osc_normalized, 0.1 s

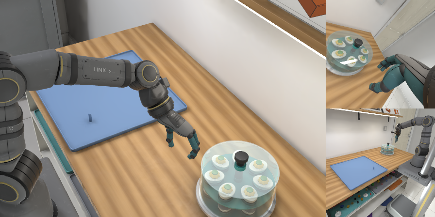R 445 -108 236, 0 0 -100, 43 -90 0, 46, tips 13 10 104, 20 68 105, 6 69 106. Base. Camera 12 -769 1021, 38 67 -64, 87 -50 0

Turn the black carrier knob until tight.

done
